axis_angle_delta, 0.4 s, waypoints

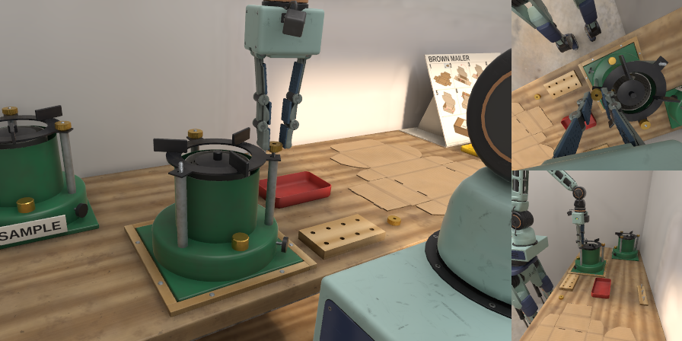R 389 28 210, 0 0 -100, 16 99 0, 24. Base. Camera -112 361 398, 79 -48 -39, -50 -87 5

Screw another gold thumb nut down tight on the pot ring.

position: 0.0 0.1 -0.3; gripper: 1.1
base: 0.0 0.0 0.0
